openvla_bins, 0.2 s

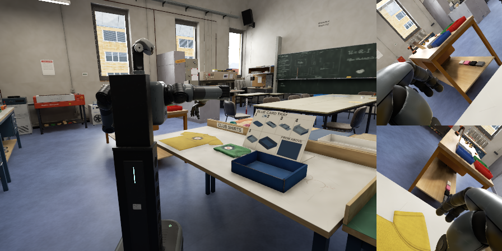R 64 -81 1780, -5 95 31, -49 -29 82, 84, tips 17 -5 124, 28 95 125, 6 96 125, -17 96 121. L -275 -46 1662, -7 84 53, 22 53 -82, 81, tips 17 3 124, 28 -91 125, 6 -97 125, -17 -96 121. Base. Camera 1292, -2 -98 -22

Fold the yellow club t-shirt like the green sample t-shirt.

134 138 138 125 127 127 177 128 130 128 127 120 128 128 121 128 129 121 128 138 140 126 123 124 126 167 128 122 128 128 134 128 128 136 128 129 135 129 128 128 128
